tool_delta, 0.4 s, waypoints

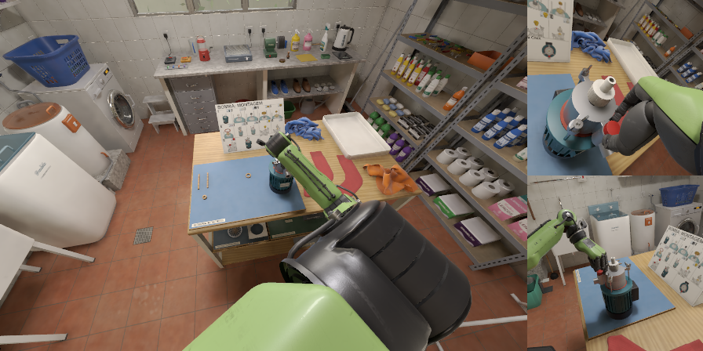R 104 593 527, 0 100 0, 65 0 76, 14, tips 17 28 124, 15 68 125, 7 44 70, -10 41 62. Base. Head -38 52. Camera 849, 0 79 62, 100 0 0

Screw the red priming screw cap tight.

R500500500500500499492t481506500i517494500m500500499r500500499 B500500500
